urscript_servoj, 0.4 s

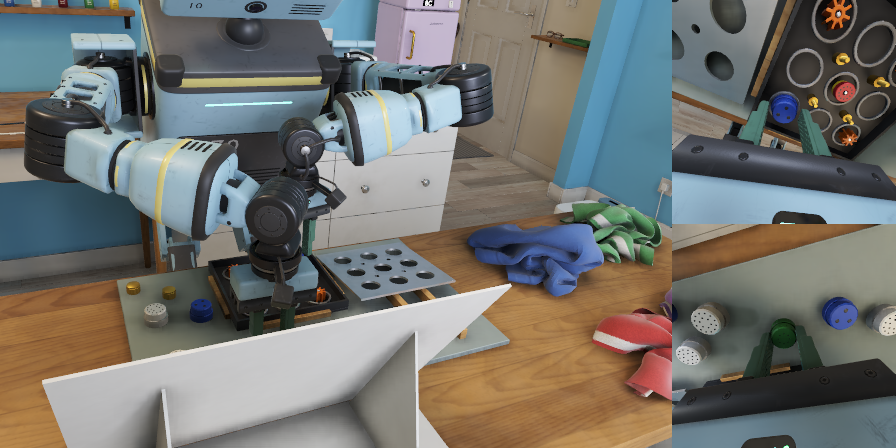R joints 124 17 -101 75 -85 82 -124, 590 -88 36, -1 -1 -100, 1 -100 1, 31. L joints 132 18 -105 121 92 -75 115, 371 31 46, 1 0 -100, 24 -97 0, 40. Torso joints 348. Base. Camera 1213 -309 557, -80 40 -44, 41 91 8
servoj([2.1596, 0.3047, -1.7556, 1.3069, -1.4845, 1.4312, -2.1599]) # right
rq_move(183) # right
servoj([2.2972, 0.3162, -1.8293, 2.1072, 1.6080, -1.3157, 2.0050]) # left
rq_move(163) # left
set_torso([0.348])
set_base([0.000, 0.000, 0.0000])

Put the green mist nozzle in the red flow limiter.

servoj([2.1706, 0.3099, -1.7500, 1.3211, -1.4786, 1.4407, -2.1518]) # right
rq_move(209) # right
servoj([2.3351, 0.4806, -1.7975, 2.0610, 1.6734, -1.3742, 1.7479]) # left
rq_move(156) # left
